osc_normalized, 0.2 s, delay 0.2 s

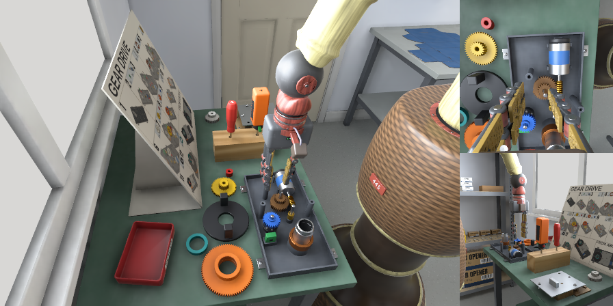R 479 -26 108, 1 -1 -100, -100 4 -1, 38. Base. Camera 685 394 617, -15 -71 -69, -98 19 2

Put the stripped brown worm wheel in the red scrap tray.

[-0.003, 0.003, -0.005, 0.000, 0.000, 0.000, 0.42, 0.000, 0.000, 0.000]
